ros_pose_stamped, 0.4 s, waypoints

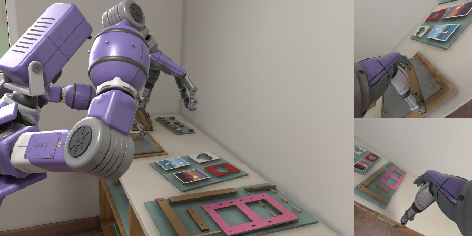R 425 -258 447, 0 0 -100, 100 0 0, 96, tips 15 -12 123, 21 106 124, 4 106 125, -13 107 122. L 517 521 77, 3 9 -100, -99 11 -2, 96, tips 15 24 116, 21 -114 120, 4 -114 121, -13 -109 121. Base. Camera 156 -1030 661, 35 89 -29, 94 -35 4
right_pose: {position: {x: 0.4247, y: -0.2578, z: 0.4466}, orientation: {x: 0.707, y: 0.707, z: 0.000, w: 0.001}}
right_gripper: {position: 0.0960}
right_thumb: {thumb_x: 0.0149, thumb_y: -0.0120, thumb_z: 0.1231}
right_index: {index_x: 0.0211, index_y: 0.1056, index_z: 0.1242}
right_middle: {middle_x: 0.0039, middle_y: 0.1063, middle_z: 0.1253}
right_ring: {ring_x: -0.0125, ring_y: 0.1067, ring_z: 0.1216}
left_pose: {position: {x: 0.5169, y: 0.5206, z: 0.0770}, orientation: {x: -0.665, y: 0.745, z: 0.023, w: 0.042}}
left_gripper: {position: 0.0960}
left_thumb: {thumb_x: 0.0149, thumb_y: 0.0236, thumb_z: 0.1162}
left_index: {index_x: 0.0208, index_y: -0.1137, index_z: 0.1196}
left_middle: {middle_x: 0.0042, middle_y: -0.1140, middle_z: 0.1209}
left_ring: {ring_x: -0.0128, ring_y: -0.1091, ring_z: 0.1206}
base: {forward: 0.0000, left: 0.0000, turn_left: 0.000}

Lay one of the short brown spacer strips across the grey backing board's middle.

right_pose: {position: {x: 0.4250, y: -0.2576, z: 0.4466}, orientation: {x: 0.707, y: 0.707, z: 0.001, w: 0.001}}
left_pose: {position: {x: 0.5172, y: 0.5208, z: 0.0769}, orientation: {x: -0.665, y: 0.745, z: 0.024, w: 0.042}}
left_thumb: {thumb_x: 0.0155, thumb_y: 0.0231, thumb_z: 0.1167}
left_index: {index_x: 0.0208, index_y: -0.1130, index_z: 0.1194}
left_middle: {middle_x: 0.0039, middle_y: -0.1136, middle_z: 0.1213}
left_ring: {ring_x: -0.0124, ring_y: -0.1098, ring_z: 0.1199}
base: {forward: 0.0003, left: 0.0001, turn_left: -0.001}
